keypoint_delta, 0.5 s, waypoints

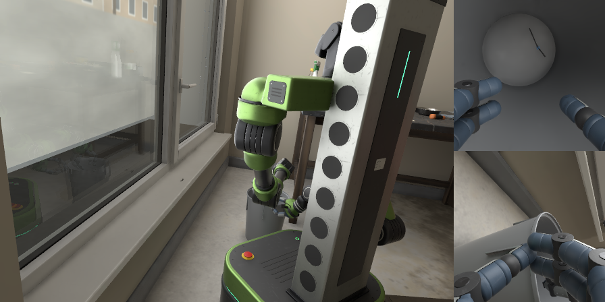R 290 672 1338, -65 31 70, 1 -91 42, 0, tips 0 -3 144, 12 7 142, -12 7 142. L 296 702 1502, -6 99 13, -43 -14 89, 51, tips 0 36 145, 12 -32 146, -12 -33 146. Camera 967, 3 29 96, 100 -10 0

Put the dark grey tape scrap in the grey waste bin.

R500483500t500502499i500498499m500499499 L500484500498499505502500497t500500500i500498500m500497501
